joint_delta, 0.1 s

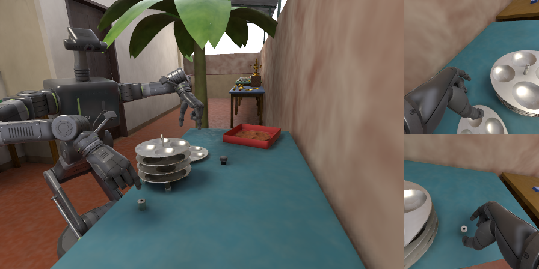R joints 92 48 -81 88 -108 52 -126, 647 -186 92, 1 39 -92, 100 -4 0, 29, tips 15 16 124, 15 75 125, 6 44 75, -10 40 66, -22 39 60. L joints 107 46 -84 101 71 -70 63, 591 153 183, 1 -21 -98, -100 0 -1, 56, tips 15 2 124, 15 -95 126, 6 -44 74, -10 -40 66, -21 -40 59. Torso joints 175. Base. Camera 1155 -502 407, -58 76 -30, 80 60 -3

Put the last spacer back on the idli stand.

R480496507453545467426495t500504500i500497500m500500499r499500500l500500500 L500500500500500500500499t500500500i500500500m500500499r500500499l500500500 B500500500
